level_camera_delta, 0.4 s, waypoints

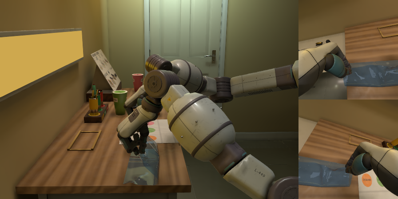R -40 396 1096, 17 96 -21, -93 23 29, 0, tips 18 52 154, 26 66 155, 9 56 79. L -40 399 881, 18 94 30, 93 -26 27, 0, tips 21 -48 154, 25 -65 155, 9 -56 79. Base. Camera 1359, 0 25 97, 100 1 0

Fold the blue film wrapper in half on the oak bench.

R471529500500501476500t504512496i501488496m500500500 L471529499499499476500t501489496i502511496m500500500 B500500500
